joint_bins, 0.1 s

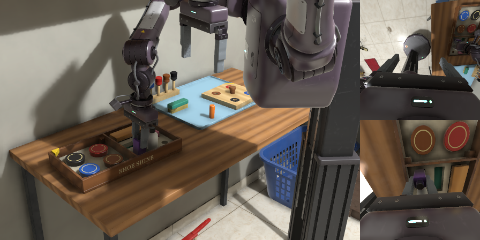R joints 94 33 -117 108 -65 -8 124, 428 -130 67, 6 -1 -100, 63 -78 4, 30. L joints 162 43 -106 136 -75 61 -145, 272 131 418, 0 0 -100, 52 -85 0, 110. Torso joints 762. Base. Camera 366 1067 734, -5 -89 -44, -100 5 1

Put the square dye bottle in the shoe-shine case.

126 128 128 125 129 130 125 61 128 128 128 128 128 128 128 255 128 128 128 128
